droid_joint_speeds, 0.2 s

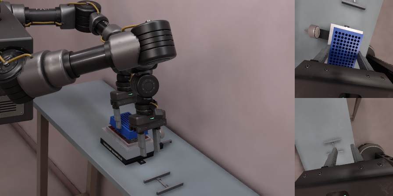R joints 123 35 -135 126 -73 3 72, 443 -366 1007, 5 -31 -95, -99 -15 0, 42. L joints 93 -6 -96 83 -67 1 -81, 493 -126 965, 5 -29 -95, -99 -16 0, 79. Torso joints 760. Camera -226 -1411 1806, 46 76 -45, 88 -47 11

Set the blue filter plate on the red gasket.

[0.00, 0.00, 0.00, -0.01, 0.00, 0.00, 0.00, 0.62, -0.05, 0.00, -0.04, -0.03, 0.04, -0.04, -0.04, 0.37, 0.000]
